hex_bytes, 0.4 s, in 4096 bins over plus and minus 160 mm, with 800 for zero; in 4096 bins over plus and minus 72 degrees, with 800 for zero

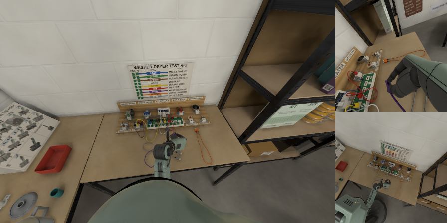R 57 680 426, -16 59 79, 95 31 -3, 0, tips 13 42 149, 23 69 151, 8 54 75, -13 51 67. Base. Head -17 46. Camera 1627, 0 72 70, 100 0 0

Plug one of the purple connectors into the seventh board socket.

9F39349AD7198107BFFFF800800800800800800800800800800800800800800800800800
